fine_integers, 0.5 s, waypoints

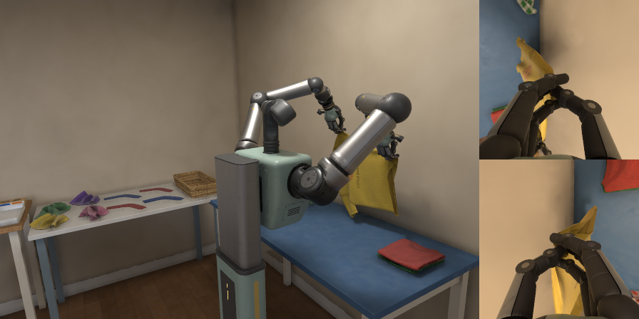R 629 -137 1254, 57 -1 -82, -82 4 -57, 0, tips 0 1 141, 23 -4 141, 0 16 149, -23 -4 142. L 635 168 1349, 57 0 -82, 82 -3 57, 0, tips 0 -3 140, 23 5 141, 0 -16 149, -23 5 141. Base. Camera -672 -986 1559, 50 84 -21, 86 -51 -5
62882,-13677,125449,-18348,19055,-5851,0,0,75,14092,2303,-450,14092,0,1552,14884,-2303,-357,14189,63504,16833,134865,18998,18492,6013,0,0,-282,14005,2303,525,14130,0,-1633,14925,-2303,516,14120,0,0,0

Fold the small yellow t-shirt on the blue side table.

57378,-13598,121752,-19468,20229,-4235,39,0,1407,13272,2303,-429,14127,0,-547,14061,-2303,-493,14117,57613,16935,131220,20128,19642,4287,0,0,-1397,13313,2303,537,14132,0,622,13993,-2303,531,14120,-1,-3,-3
